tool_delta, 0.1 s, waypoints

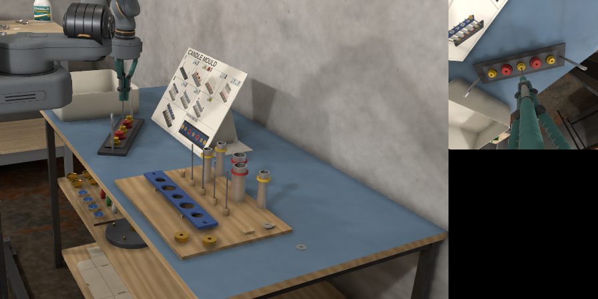R -309 550 1837, -4 100 1, 47 3 -88, 2. Base. Camera 693, 2 37 93, 100 -5 0

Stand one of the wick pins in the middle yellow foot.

R500500506499501500498 B500500500
